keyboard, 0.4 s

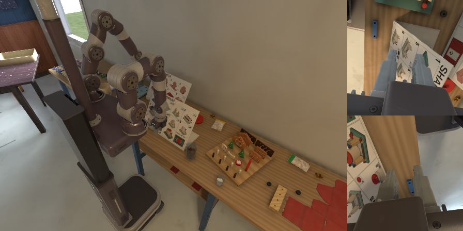R -100 827 807, -15 98 14, -66 1 -75, 25. L -238 663 1093, -1 100 0, 64 1 77, 25. Base. Camera 993, 0 65 76, 100 0 0

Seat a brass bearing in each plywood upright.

R> w1 L> w1 B 0 -32 0.0
